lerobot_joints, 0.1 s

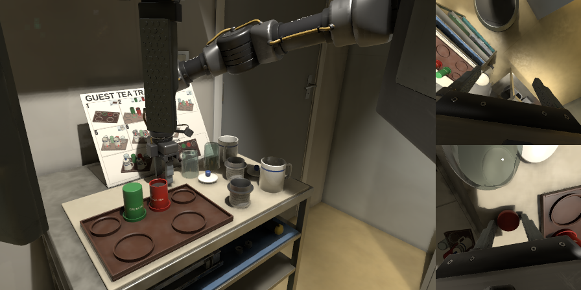R joints 76 25 -106 44 -65 7 59, 629 -358 34, 0 0 -100, -80 59 0, 54. L joints 138 37 -115 138 -66 29 -171, 372 240 388, 0 0 -100, 0 100 0, 110. Torso joints 871. Base. Camera 286 361 442, 22 -91 -36, -97 -24 2
{"right_j1.pos": 76.0, "right_j2.pos": 24.7, "right_j3.pos": -106.2, "right_j4.pos": 43.6, "right_j5.pos": -65.4, "right_j6.pos": 6.6, "right_j7.pos": 58.6, "right_grip.pos": 49, "left_j1.pos": 137.9, "left_j2.pos": 37.0, "left_j3.pos": -115.4, "left_j4.pos": 137.9, "left_j5.pos": -65.5, "left_j6.pos": 28.9, "left_j7.pos": -171.3, "left_grip.pos": 100, "t1.pos": 870.7, "forward.pos": 0.0, "left.pos": 0.0, "turn_left.pos": 0.0}

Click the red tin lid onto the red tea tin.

{"right_j1.pos": 75.8, "right_j2.pos": 24.7, "right_j3.pos": -106.2, "right_j4.pos": 43.6, "right_j5.pos": -65.2, "right_j6.pos": 6.5, "right_j7.pos": 58.6, "right_grip.pos": 49, "left_j1.pos": 137.9, "left_j2.pos": 37.0, "left_j3.pos": -115.4, "left_j4.pos": 137.9, "left_j5.pos": -65.5, "left_j6.pos": 28.9, "left_j7.pos": -171.3, "left_grip.pos": 100, "t1.pos": 870.7, "forward.pos": 0.0, "left.pos": 0.0, "turn_left.pos": 0.0}
